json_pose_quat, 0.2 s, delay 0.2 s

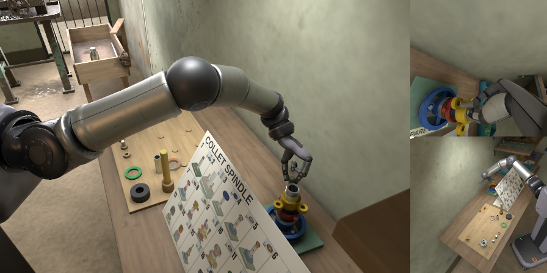R 275 -627 174, -42 8 -91, -20 -98 0, 4, tips 13 26 104, 13 49 106, 5 37 58, -8 35 52. Base. Camera -279 -522 730, 76 17 -62, 21 -98 -1
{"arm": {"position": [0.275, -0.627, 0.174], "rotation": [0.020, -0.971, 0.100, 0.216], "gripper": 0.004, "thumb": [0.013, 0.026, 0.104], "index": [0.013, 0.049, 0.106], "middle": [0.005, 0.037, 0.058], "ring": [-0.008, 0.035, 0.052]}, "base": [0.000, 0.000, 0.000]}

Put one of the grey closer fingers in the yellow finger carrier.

{"arm": {"position": [0.272, -0.629, 0.164], "rotation": [-0.019, -0.975, 0.114, 0.191], "gripper": 0.000, "thumb": [0.013, 0.031, 0.103], "index": [0.014, 0.043, 0.104], "middle": [0.005, 0.037, 0.057], "ring": [-0.008, 0.035, 0.051]}}
